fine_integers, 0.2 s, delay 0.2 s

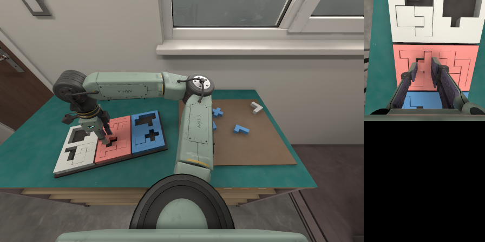R 512 326 76, -3 12 -99, 96 28 1, 31. Base. Head 0 50. Camera 233 0 516, 64 0 -77, 0 -100 0
51203,32646,7625,-18264,-24389,-1169,3150,0,0,0,6,8749

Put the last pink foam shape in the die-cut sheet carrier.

51269,32533,6409,-18344,-24245,-1110,3089,7,17,2,31,8734
